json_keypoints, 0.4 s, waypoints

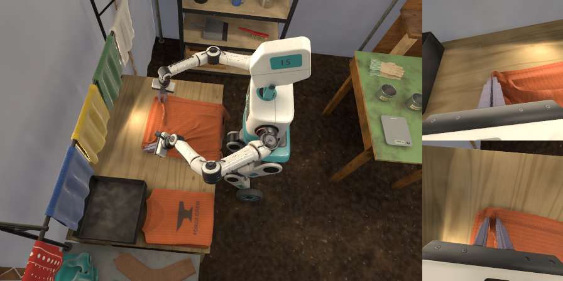R 647 -148 821, 15 0 -99, -99 -1 -15, 20. L 675 209 832, 72 -6 -69, -7 -100 1, 3. Base. Camera 330 866 2304, -1 -46 -89, -99 -9 6
{"right": {"points": [628.5, -148.5, 939.4, 666.6, -148.4, 823.9, 627.3, -148.6, 817.7]}, "left": {"points": [589.2, 215.8, 914.8, 674.6, 197.4, 831.7, 676.2, 220.1, 831.5]}, "base": [0.0, 0.0, 0.000]}

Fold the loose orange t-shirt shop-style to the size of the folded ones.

{"right": {"points": [627.8, -148.3, 939.6, 662.4, -148.1, 823.5, 630.0, -148.3, 818.5]}, "left": {"points": [589.6, 215.7, 914.3, 675.1, 198.8, 831.2, 676.5, 218.8, 831.0]}, "base": [-0.2, 0.0, 0.000]}
